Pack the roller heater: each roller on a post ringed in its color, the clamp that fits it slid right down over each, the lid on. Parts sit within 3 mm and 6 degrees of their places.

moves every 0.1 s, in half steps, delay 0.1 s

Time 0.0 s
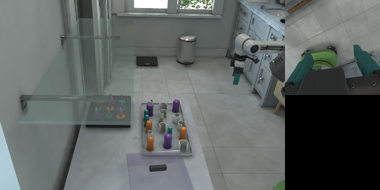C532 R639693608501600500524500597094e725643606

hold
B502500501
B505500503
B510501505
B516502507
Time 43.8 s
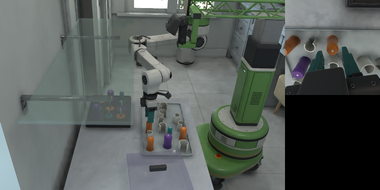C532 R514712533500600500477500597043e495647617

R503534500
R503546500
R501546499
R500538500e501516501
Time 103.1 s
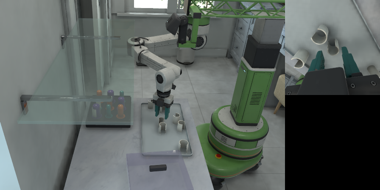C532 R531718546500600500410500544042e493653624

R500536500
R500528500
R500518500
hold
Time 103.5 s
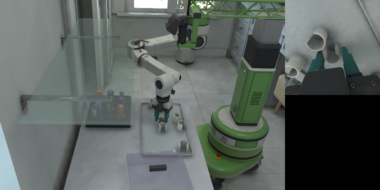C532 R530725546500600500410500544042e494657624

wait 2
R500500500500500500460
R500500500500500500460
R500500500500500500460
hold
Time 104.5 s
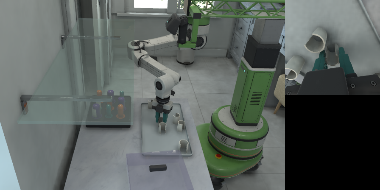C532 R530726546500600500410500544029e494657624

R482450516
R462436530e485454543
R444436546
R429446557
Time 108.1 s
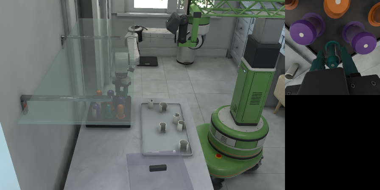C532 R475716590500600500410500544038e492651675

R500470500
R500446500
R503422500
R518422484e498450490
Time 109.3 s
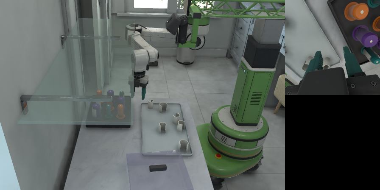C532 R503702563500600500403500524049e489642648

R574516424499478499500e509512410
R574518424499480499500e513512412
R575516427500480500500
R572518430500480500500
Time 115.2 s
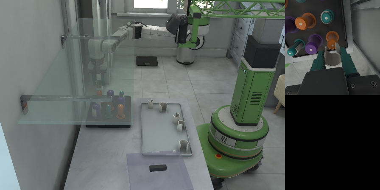C532 R443696590500600500400500498037e490641663

hold
R500514500
R501528499
R501542499
R500548500
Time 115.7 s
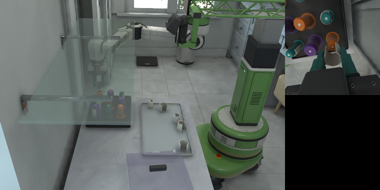C532 R443700589500600500400500498037e489644663

R500560500
R500560500e501532501
R500550500e500522497
R500534500499500501514e500516500
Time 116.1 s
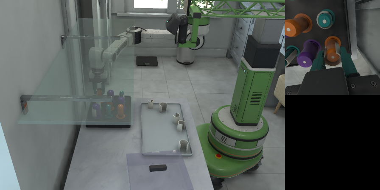C532 R443713590500600500400500498037e489651662

R501518499500500500509
hold
R500502500
hold
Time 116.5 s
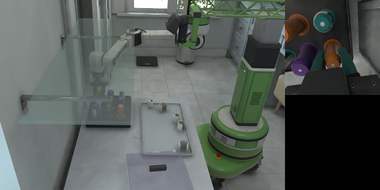C532 R443716589500600500400500499045e489652662

hold
R500496500
R500480500
R503458500
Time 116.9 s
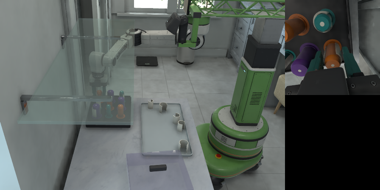C532 R443715589500600500400500498046e489651662

R504430498
R514414497
R541418488500496500500e503446511
R568436479500494500500
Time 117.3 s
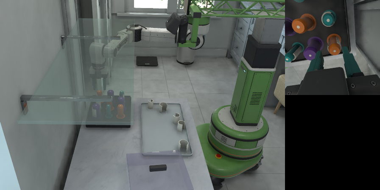C532 R447699588500600500400500497046e490643664

R589462473500488500500
R599484469500482500504
R603502467501480499500e500496500
R603510467501480499500
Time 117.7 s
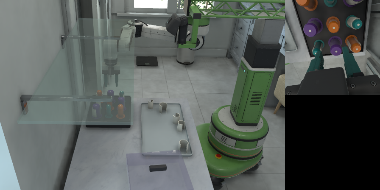C532 R467694582499600500401499486046e490639665

R603512467501480499500
R605514468499480499500
R605512468499480499500e498502476
R603514467500480497500
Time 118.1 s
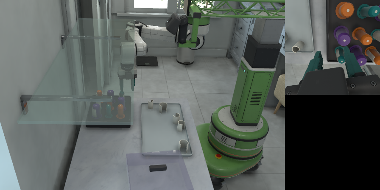C532 R489697575499600500404499472050e489640662

R603514467501480499500
R603512467500478500500
R602512469500478500500e498504449
R602514469499480499500e502500439
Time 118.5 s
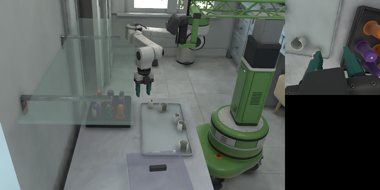C532 R511700568499600500410499457050e489642652

R603512467499480499500
R602512469501480499500
R602516469501480499500
R601520470500480500500
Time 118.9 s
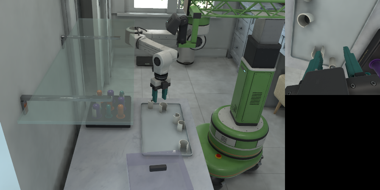C532 R533703562500600500417500444050e490643636

R594530472499482499500
R580538475499486499500e517520431
R557546482500492500500
R535544489500496500500
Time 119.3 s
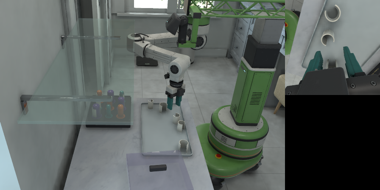C532 R549711556499600500423500436050e494647622

R517536496
R507522498
R501512499
hold
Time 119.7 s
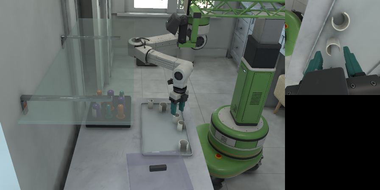C532 R552716556500600500423500436050e494652620

hold
hold
R499512501
R499528501
R499538501
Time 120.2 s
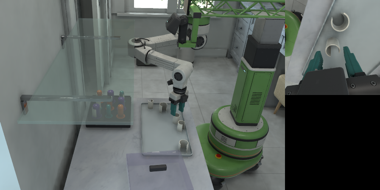C532 R551718556500600500423500436050e494654620

R499536501
R500528503
R501516501
hold
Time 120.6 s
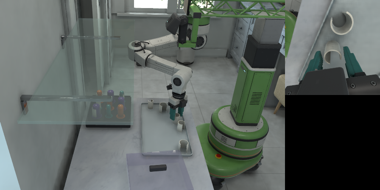C532 R551725556500600500423500436050e495658621

R500502500
R500500500500500500460
R500500500500500500460
R500498500500500500460
hold
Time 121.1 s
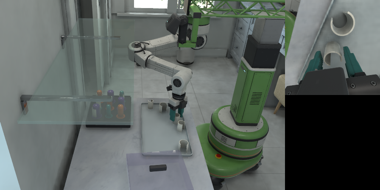C532 R551726556500600500423500436050e495658621

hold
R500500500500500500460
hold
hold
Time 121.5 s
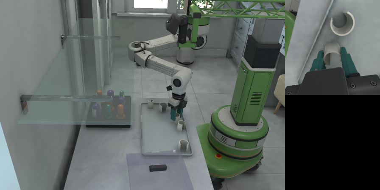C532 R551726556500600500423500436037e495658621

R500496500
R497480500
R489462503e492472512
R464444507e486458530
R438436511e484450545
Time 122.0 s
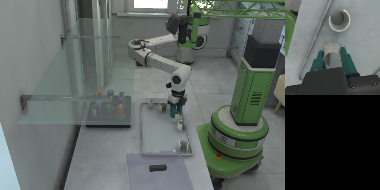C532 R548718557500600500423500436037e493653623

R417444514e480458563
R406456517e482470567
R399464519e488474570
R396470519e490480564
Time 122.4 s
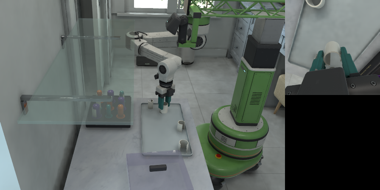C532 R529708560500600500423500436038e490645637

R395472517e493480561
R396472519
R395472520
R395470520
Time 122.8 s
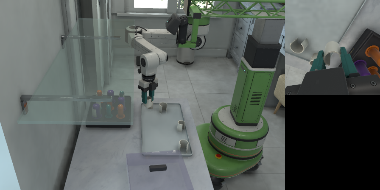C532 R506702564500600500423501436037e489642649

R395472517e500484535
R396472519e501482525
R395472520e501488520
R396474519e502488513
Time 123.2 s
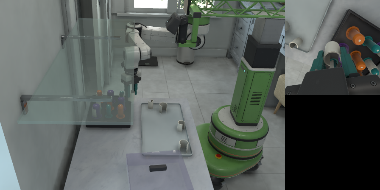C532 R484696568501600500423501436037e489639654

R400474517
R407480515
R423494513
R444512511
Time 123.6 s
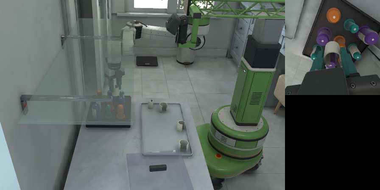C532 R464693571501600500423501436037e489639654

R469520507
R487518502
R496510499499500501500
hold
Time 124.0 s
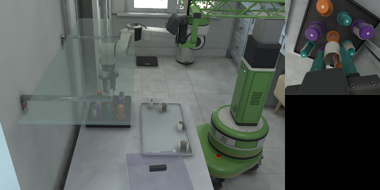C532 R460696572500600500423500436037e489641654

hold
hold
hold
R500514500e500498500
R500528500
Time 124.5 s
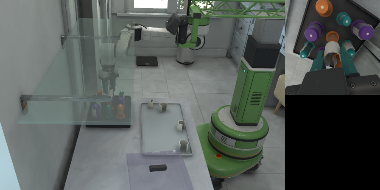C532 R460697572500600500423500436037e489641654

R500542500
R500550500
R500558500
R501560501
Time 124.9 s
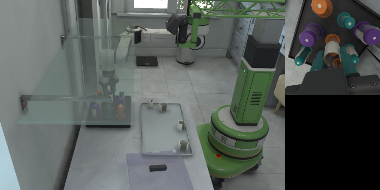C532 R460708572500600500423500436037e489647654

R500550500
R500534500500500500514
R500516500500500500509e500502497
R500504500
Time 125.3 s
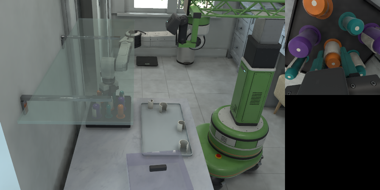C532 R460715572500600500423500436037e489651653

hold
hold
hold
R501494501
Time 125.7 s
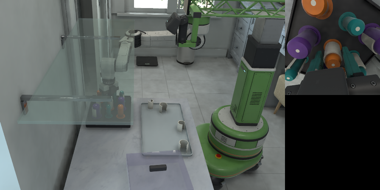C532 R460716572500600500423500436046e489651653

R500476500
R500454500
R507426498
R520410493e502448504
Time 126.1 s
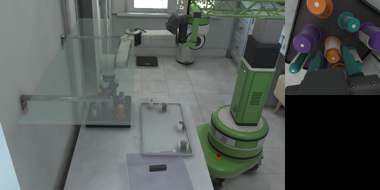C532 R460707572500600500423500436046e489647654

R549420482e501452496
R581448474e501468490
R602478466e501486484
R606502464500500500503e500496479
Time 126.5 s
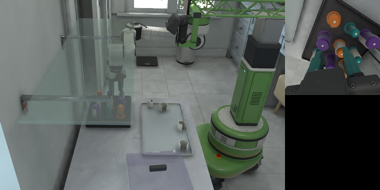C532 R475695567500600500423500436046e489639653

R607516463e500504470
R606520464e500506467
R607524463e501510460
R607524463e503512449
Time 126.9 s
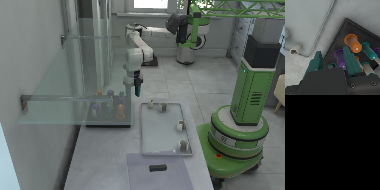C532 R498699559499600500423499436049e489640645

R607524463e505514447
R606522464e507514442
R606524464e511512434
R606522464e514514431
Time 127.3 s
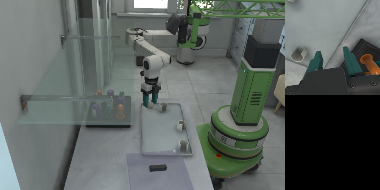C532 R520704551499600500423499436049e491643633

R606524464e519512426
R606522464
R603524467
R595520467
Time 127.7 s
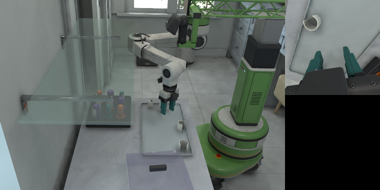C532 R543709544499600500423499436049e496646616

R579524472
R560526479e525514452
R535524489
R515518495
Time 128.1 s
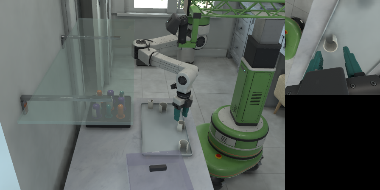C532 R556715539499600500423499436049e501649606

R504512498
hold
R501500501501500499500
hold
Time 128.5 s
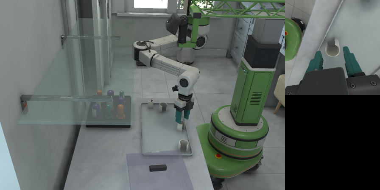C532 R557716539500600500423500436049e501650605

R500498500
R500500500
R500514500
R499528501
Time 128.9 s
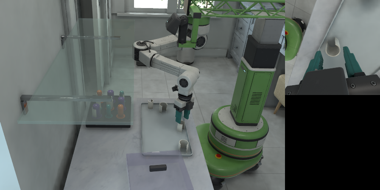C532 R557717539500600500423500436049e501651605

R499536501
R500536500
R500528500
R500518500
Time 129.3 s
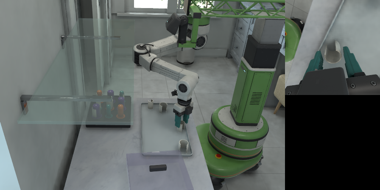C532 R556724539500600500423500436049e502656605

hold
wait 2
R500500500500500500460
R500500500500500500460
R500500500500500500460
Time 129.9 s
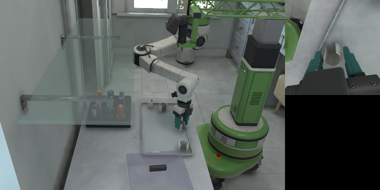C532 R556726539500600500423500436049e502657605

hold
R500498500500500500460
R500498500500500500490
R499488501500500500490
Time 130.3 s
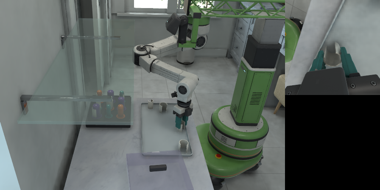C532 R556726539500600500423500436037e502657605

R493472502500500500490e495478506
R478452504e487464518
R452438508e480456531
R430440514500500500500e473462551
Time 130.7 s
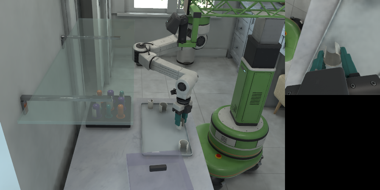C532 R553718540500600500423500436037e499650609

R413448518e470468559
R402460519e473472565
R398470520
R396470519
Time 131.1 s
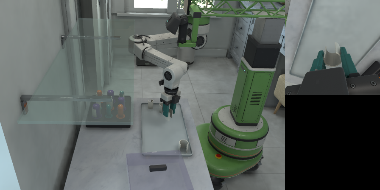C532 R534708544500600500423500436037e494645622

R396472519
R396472522e488480549
R396470522e491478546
R398470520e493482540
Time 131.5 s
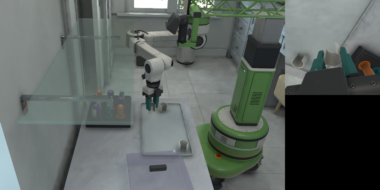C532 R512702548500600500423500436037e491641633

R398472520e495488536
R399472519e497486527
R403474517
R417480516
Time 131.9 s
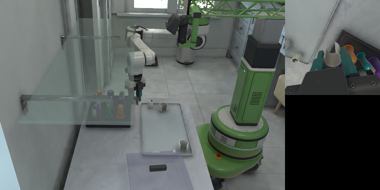C532 R490696552501600500423501436037e490639639

R433490514
R452502511
R473510505
R489510501
